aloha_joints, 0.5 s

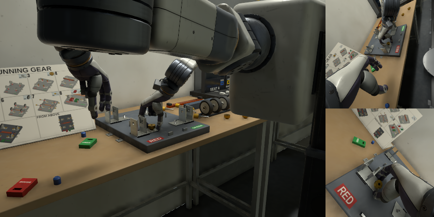R joints 90 8 -106 113 46 -82 104, 442 85 872, 0 0 -100, 98 18 0, 40, tips 15 19 124, 24 75 125, 7 74 125, -10 41 66, -22 39 59. L joints 58 105 -56 127 119 -56 -36, 363 347 1000, 0 0 -100, -58 81 0, 54, tips 15 -12 124, 24 -82 126, 6 -81 126, -10 -41 66, -21 -39 59. Torso joints 656. Base. Camera -186 694 1164, 66 -71 -25, -73 -68 -2
[1.014, 1.831, -0.970, 2.224, 2.083, -0.984, -0.635, 0.57, 0.015, -0.012, 0.124, 0.024, -0.082, 0.126, 0.006, -0.081, 0.126, -0.010, -0.041, 0.066, -0.021, -0.039, 0.059, 1.570, 0.133, -1.853, 1.974, 0.803, -1.427, 1.814, 0.42, 0.015, 0.019, 0.124, 0.024, 0.075, 0.125, 0.007, 0.074, 0.125, -0.010, 0.041, 0.066, -0.022, 0.039, 0.059, 0.656, 0.000, 0.000, 0.000]

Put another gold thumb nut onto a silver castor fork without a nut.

[1.014, 1.831, -0.970, 2.225, 2.083, -0.983, -0.634, 0.57, 0.015, -0.012, 0.125, 0.024, -0.082, 0.126, 0.006, -0.081, 0.126, -0.010, -0.041, 0.065, -0.021, -0.039, 0.059, 1.603, 0.156, -1.816, 2.000, 0.846, -1.444, 1.791, 0.44, 0.015, 0.018, 0.124, 0.024, 0.076, 0.125, 0.007, 0.075, 0.125, -0.010, 0.041, 0.066, -0.022, 0.039, 0.059, 0.656, 0.000, 0.000, 0.000]
